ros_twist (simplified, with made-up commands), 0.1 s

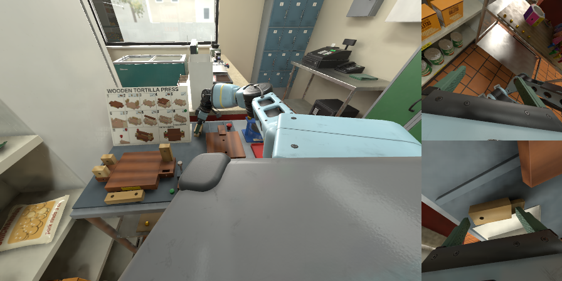R 491 -701 861, 33 10 -94, -27 96 1, 101. L 188 209 717, 47 -57 -67, -63 -75 20, 110. Base. Head -66 40. Camera 136 -78 1348, 31 -70 -64, -92 -40 0

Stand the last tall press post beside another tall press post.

right_twist: {linear: {x: 0.001, y: 0.000, z: 0.000}, angular: {x: -0.03, y: 0.07, z: -0.01}}
right_gripper: {position: 0.061}
left_twist: {linear: {x: 0.000, y: 0.000, z: 0.000}, angular: {x: 0.00, y: 0.00, z: 0.00}}
left_gripper: {position: 0.110}
cmd_vel: {linear: {x: 0.000, y: 0.000}, angular: {z: 0.00}}
head: {pan: 0.00, tilt: 0.00}
